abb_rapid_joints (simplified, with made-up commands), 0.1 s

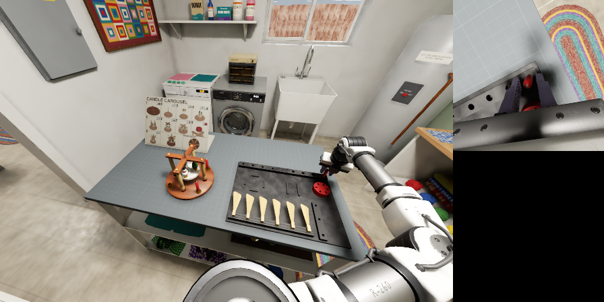R joints 69 89 -93 73 -96 71 20, 827 -352 882, 29 -8 -95, -26 -97 0, 27. Torso joints 641. Base. Camera 252 18 1441, 73 16 -66, 21 -98 0
MoveAbsJ [69.0,89.1,-92.9,72.7,-95.9,70.6,19.8], v10, fine, tool0;
g_MoveTo 27.4;
Set_torso [641.4];
Set_base [0.0,0.0,0.0];

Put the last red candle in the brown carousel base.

MoveAbsJ [69.0,89.0,-93.0,72.7,-95.9,70.5,19.8], v10, fine, tool0;
g_MoveTo 0.4;
